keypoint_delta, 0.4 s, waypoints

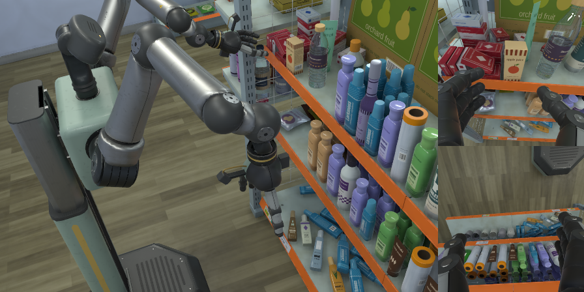R 27 747 647, 0 100 0, -33 0 94, 126, tips 0 -75 145, 23 74 147, 0 74 147, -23 74 147. L 61 753 1369, 86 43 29, 32 -1 -95, 75, tips 0 47 145, 23 -45 146, 0 -45 146, -23 -45 146. Camera 1240, -7 66 75, 99 10 0

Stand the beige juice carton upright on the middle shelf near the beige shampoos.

R500500500 L516515509510481498507480507t500503500i500498500m500498500r500498500
